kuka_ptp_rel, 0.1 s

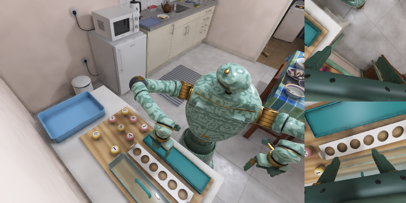R joints 134 48 -108 107 145 -107 111, 486 -228 1024, 1 1 -100, 36 93 1, 77. L joints 138 60 -105 130 150 -112 116, 381 243 1023, 0 0 -100, -21 98 0, 110. Torso joints 236. Base. Camera 860 -144 1770, -64 -25 -72, -41 91 5

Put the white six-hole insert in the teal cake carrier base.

R: PTP_REL {A1 -3.07, A2 -1.62, A3 0.30, A4 -1.97, A5 -2.84, A6 2.01, A7 -1.75}
R: GRIP(59.6)
L: PTP_REL {A1 0.03, A2 -0.03, A3 0.01, A4 0.03, A5 0.02, A6 0.01, A7 0.05}
